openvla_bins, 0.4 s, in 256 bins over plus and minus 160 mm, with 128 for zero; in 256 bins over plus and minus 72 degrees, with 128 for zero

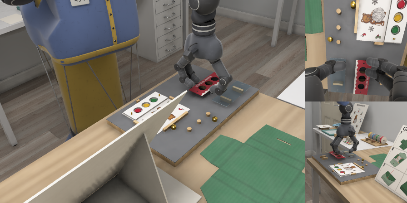R 148 -40 929, 8 81 58, -73 -35 59, 49, tips 0 -36 159, 15 35 160, -15 35 160. Base. Camera 579, -7 -81 -59

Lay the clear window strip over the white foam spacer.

188 123 133 129 128 131 81 128 128 128 128 128 128 128 128 128 128 128 128
